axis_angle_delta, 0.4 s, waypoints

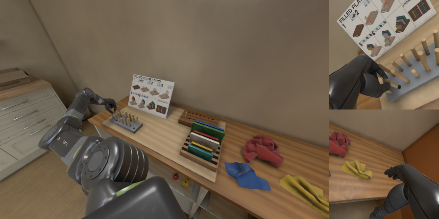R 501 -190 313, 0 0 -100, 100 0 0, 96, tips 15 -12 123, 21 106 124, 4 106 125, -13 107 122, -28 104 102. L 36 829 125, 5 3 -100, -87 -50 -6, 0, tips 15 -36 124, 16 -57 126, 7 -43 68, -10 -40 60, -21 -40 55. Base. Head 60 36. Camera 43 78 613, 40 70 -59, 86 -51 -1

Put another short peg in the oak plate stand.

right position: 0.0 0.0 0.0; rotation: 0.50 0.86 -0.13 0.1
left position: 2.2 -1.0 9.4; rotation: -0.95 0.15 -0.27 0.1; thumb: 0.2 -1.5 -0.5; index: 0.2 1.4 -0.5; middle: 0.0 0.0 -0.4; ring: 0.0 -0.1 -0.4; little: 0.0 0.0 -0.2
base: 0.0 0.0 0.0
